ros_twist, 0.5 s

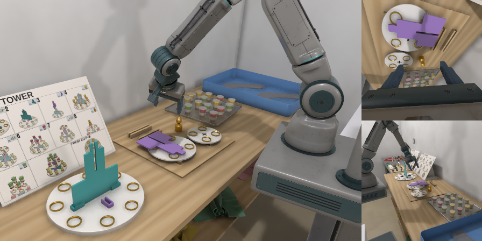R 530 79 203, 21 -47 -86, 98 17 14, 79. Camera 30 962 630, 41 -81 -43, -88 -47 6

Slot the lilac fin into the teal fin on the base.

twist: {linear: {x: -0.013, y: -0.011, z: -0.045}, angular: {x: -0.28, y: -0.17, z: 0.64}}
gripper: {position: 0.079}
